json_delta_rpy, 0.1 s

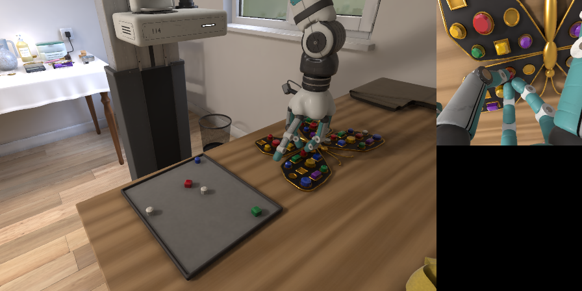R 597 127 40, 0 0 -100, 91 41 0, 8, tips 0 -12 147, 113 -36 129, 7 9 147, -7 10 147, -113 -37 129. Camera 931 -385 385, -70 50 -52, 59 81 -2

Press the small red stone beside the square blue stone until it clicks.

{"arm": {"position": {"x": -0.5, "y": 0.3, "z": -0.1}, "grip": 0.00, "thumb": {"thumb_x": 0.0, "thumb_y": 1.7, "thumb_z": 0.1}, "middle": {"middle_x": -0.7, "middle_y": -1.4, "middle_z": 0.6}}}
